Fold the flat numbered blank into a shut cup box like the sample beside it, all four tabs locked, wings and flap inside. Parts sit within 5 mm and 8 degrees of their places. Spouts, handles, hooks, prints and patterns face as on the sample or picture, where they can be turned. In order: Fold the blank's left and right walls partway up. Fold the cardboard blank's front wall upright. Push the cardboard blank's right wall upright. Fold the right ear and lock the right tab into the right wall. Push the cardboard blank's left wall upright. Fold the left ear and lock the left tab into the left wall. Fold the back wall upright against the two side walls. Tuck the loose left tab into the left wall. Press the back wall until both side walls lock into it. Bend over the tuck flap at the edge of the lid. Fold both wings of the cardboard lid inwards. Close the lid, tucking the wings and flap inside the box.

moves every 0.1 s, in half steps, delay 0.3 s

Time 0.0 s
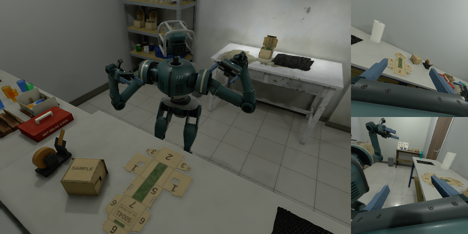C538 R444644517580515442450462422110e396710561 L559613477436511424424473559110e619676507

hold
E490510
E466535
E434568
E405597
E391611
E396606
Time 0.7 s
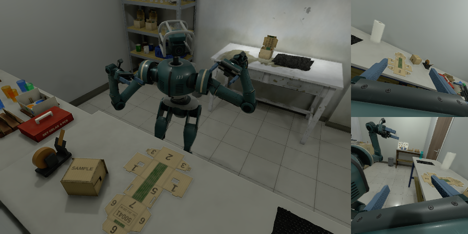C538 R444644517580515442450462422110e396710561 L559613477436511424424473559110e619676507

E420581
hold
hold
hold
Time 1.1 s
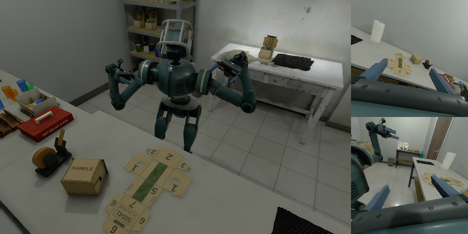C538 R444644517580515442450462422110e396710561 L559613477436511424424473559110e619676507

hold
hold
hold
hold
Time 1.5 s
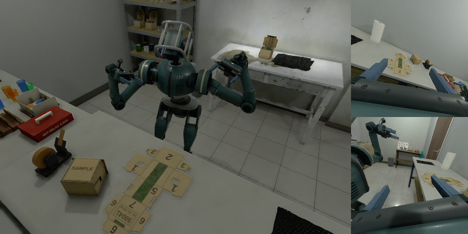C538 R444644517580515442450462422110e396710561 L559613477436511424424473559110e619676507

R500498500 L500498500
R500490500e500490500 L500490500e500490500
R500480500e500480500 L500480500e500480500
R500468500e500468500 L500468500e500468500
R500458500e497458499 L500458500e503456501
R500448500e493448494 L500448500e507446506
R500452500e494452496 L500452500e504450505
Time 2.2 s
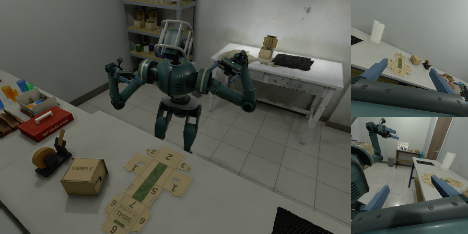C538 R444642517580515442450462422110e396707560 L559610477436511424424473559110e620674507

R500460500e500460500 L500460500e500460500
R500464500e503464501 L500464500e497464497
R500460500e500460500 L500460500e500460500
R500460500e500460500 L500460500e500462500
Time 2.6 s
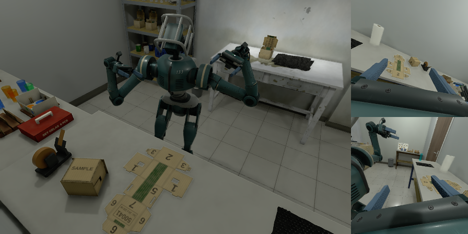C538 R444631517580515442450462422110e394697560 L559600477436511424424473559110e621663508

R500460500e500460500 L500462500e500462500
R500462500e503462501 L500464500e497464499
R500462500e503462501 L500462500e497462499
R500460500e501460502 L500460500e499460498
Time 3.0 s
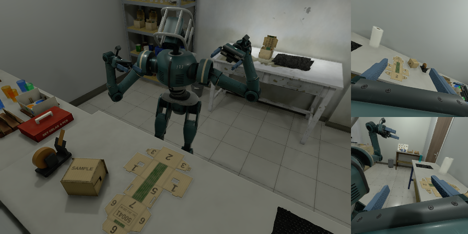C538 R444622517580515442450462422110e395687560 L559591477436511424424473559110e620653508

R500458500e498458501 L500456500e500456500
R500458500e500458500 L500456500e501456502
R500458500e500458500 L500458500e500458500
R500460500e502460499 L500462500e499462498
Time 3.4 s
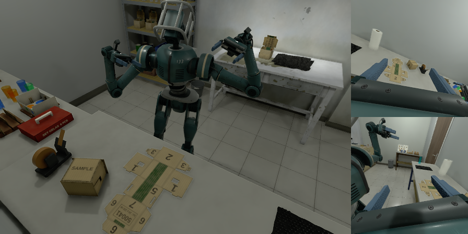C538 R444614517580515442450462422110e395680560 L559583477436511424424473559110e620647508

R500462500e503462501 L500464500e497464499
R500468500e507468506 L500468500e493470494
R500480500e507480508 L500480500e493482494
hold
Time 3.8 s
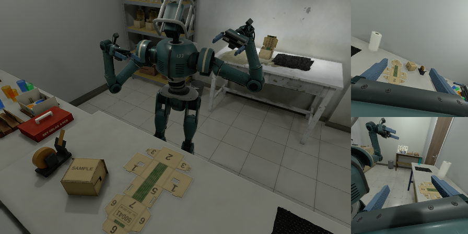C538 R444605517580515442450462422110e395671560 L559574477436511424424473559110e620638508

L500498500
hold
hold
hold
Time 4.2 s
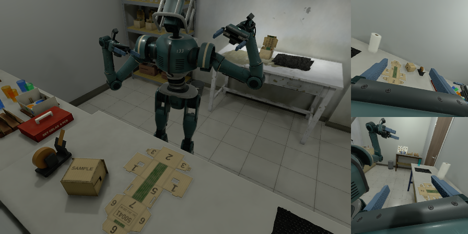C538 R444601517580515442450462422110e396667561 L559570477436511424424473559110e619633507

hold
B502503499
B506507498
B511513497
B515517497
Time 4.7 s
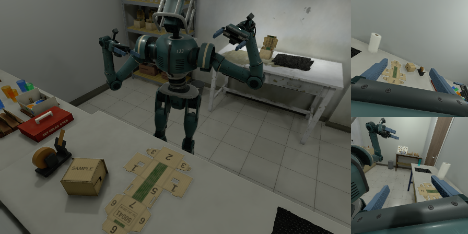C538 R444601517580515442450462422110e396667561 L559569477436511424424473559110e620633507

B519522496
B522525494
B524529493
B527532493
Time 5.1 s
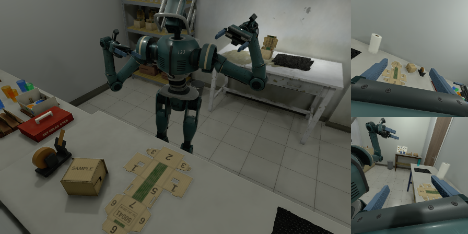C538 R447601512579515441450462422110e399667556 L561569472436511424425473560110e622633501

B529534492
B531536492
B532537492
B532537492
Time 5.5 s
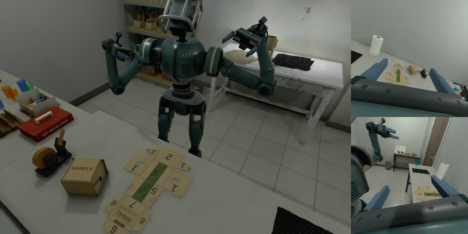C538 R453601500578515440448462423110e406666544 L567569457434511425426473561110e628633485

B532537491
B531536491
B529534492
B527532493
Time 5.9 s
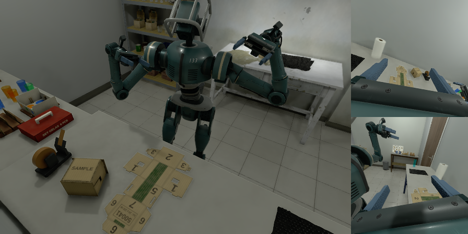C538 R461601483577515438446462424110e415666528 L574569437432511427427473563110e636633464

B524529494
B521525494
B519522495
B515518496
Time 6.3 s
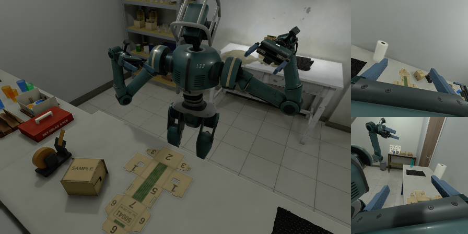C538 R468601466575515436445462426110e423666513 L579570418431511429429473565110e642633443

B511513497
B507508498
hold
hold
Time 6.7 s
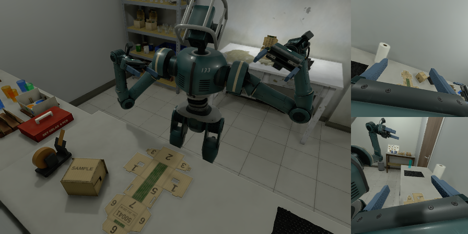C538 R473601456574515435443462427110e428666503 L583570405430511430430473566110e646633430

hold
hold
hold
R497502517511490495460 L485506487507508501460
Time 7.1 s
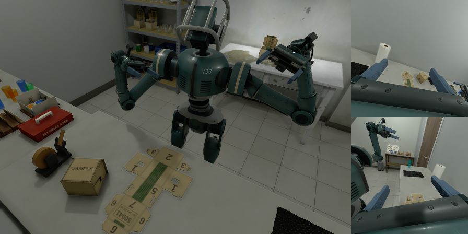C538 R473601454574515435443462427110e429666501 L584569403429511430430473566110e647633427

R495504536521480488460 L469510477514514502460
R494502543525476483460 L463514474517516503460
R495498545524474481460 L465518475517516503465
R493492546524476481500 L467520474519514502500
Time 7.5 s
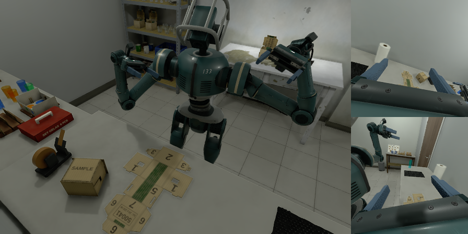C538 R473601455576516437445465424109e429666502 L583570402428512432432471567104e647633427

R492488544524478481500 L465522475519514502500
R492486542523478480500 L464522477520512504500
R494482538524480477500 L466524476520512504500
R494480534525484474500 L469528477521510506500
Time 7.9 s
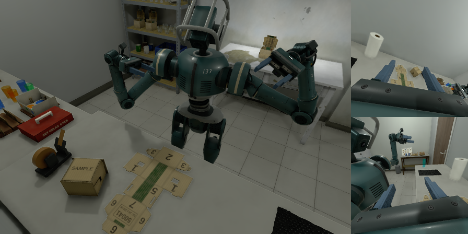C538 R472600465588515455456487411073e428666504 L575573396420519443440461570068e647632428

R494478529525486474500 L470530479521510506500
R495476522525488474500 L470530484521508503500
R496474515525490474500 L472530483521508503500
R495474509527492473500 L472532485522506505500
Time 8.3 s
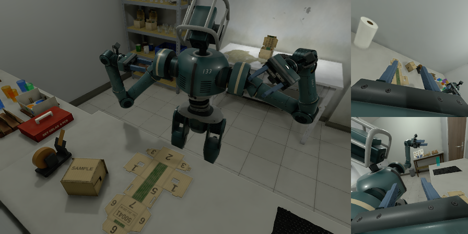C538 R470596474596504471471514405060e427666507 L567580391414525455449447568060e647632428

R496474502527494473500e506508508 L475534485522506505500
R496474495527496473500e506510508 L476534487523504502500e500498500
R498476492527498473500e504510513 L477534489523504502500e503496501
R496478487527500473500e503510516 L478534491523504502500
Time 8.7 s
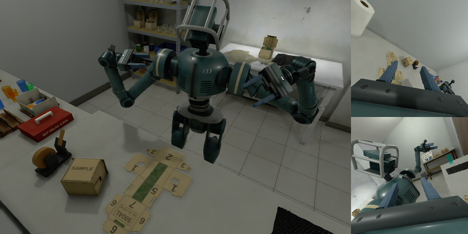C538 R470591477597492477481534408060e427667510 L561585387412529463454437562060e647632427

R496478482527502473500 L479532493523504502500
R495480476526502472500 L480532490523502502500
R493482472526502472500 L480532492523502502500
R491484469526504472500 L481532494522502500500
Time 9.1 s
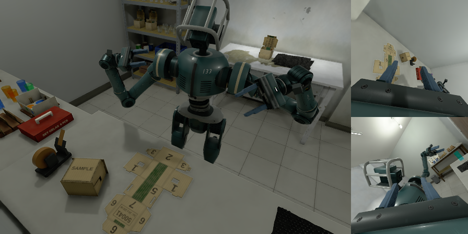C538 R469586475594478475491555417060e428669512 L556593385410533472457426552060e647632427

R491486464526506472500 L481532494522500500500
R490490461526506472500 L482532495524500499500
R489492459526506472500 L482530495523500498500
R488496457524508473500 L481528494523500498500
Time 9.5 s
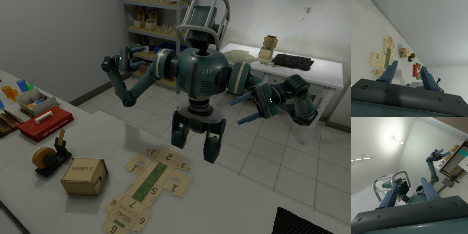C538 R467582468586463466504572431060e429671517 L551601383409536480459417537060e645633425

R487500455524510473500 L481530494523500498500
R485506452524510471500 L484528494523500498500
R483510451524510471500 L484528494523500498500
R482514449522512472500 L481528494522498496500
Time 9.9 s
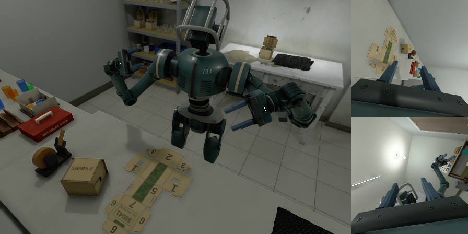C538 R465580460577454456516581444060e429671521 L548606382409540486458412524060e643634423

R483520446522512472500 L481526494522498494500
R483528446521514470500 L480524492523498493500
R483536446521514470500 L480526492524498495500
R484546445522516472500 L480526492522498494500
